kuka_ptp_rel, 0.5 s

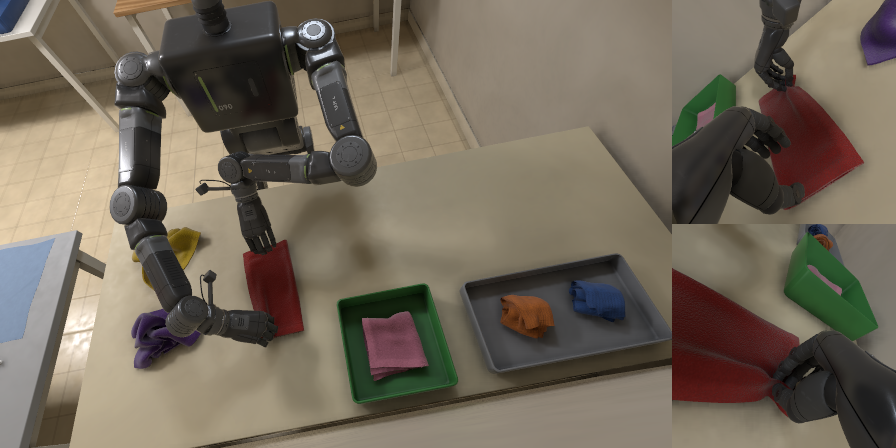R joints 65 12 -70 40 102 -60 -70, 589 -43 18, 1 7 -100, 15 99 8, 0, tips 17 44 121, 22 59 125, 4 58 124, -12 54 122, -28 56 109. L joints 77 10 -103 117 34 -101 114, 363 -31 88, 5 1 -100, -99 -9 -5, 45, tips 15 -17 124, 21 -77 126, 4 -77 125, -12 -78 122, -28 -80 109. Torso joints 325. Base. Camera 824 210 910, -50 -2 -87, 14 99 -10

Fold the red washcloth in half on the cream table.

R: PTP_REL {A1 1.08, A2 1.05, A3 -0.27, A4 3.81, A5 -1.02, A6 -0.30, A7 3.81}
R: SET_thumb({thumb_x 0.6, thumb_y 1.0, thumb_z 0.2})
R: SET_index({index_x 0.1, index_y -1.2, index_z 0.0})
R: SET_middle({middle_x 0.6, middle_y -1.0, middle_z -0.2})
R: SET_ring({ring_x 0.0, ring_y -1.2, ring_z 0.0})
R: SET_little({little_x -0.2, little_y -2.3, little_z 0.0})
L: PTP_REL {A1 -0.01, A2 -0.03, A3 -0.02, A4 0.11, A5 -0.03, A6 -0.12, A7 0.09}
L: GRIP(45.5)
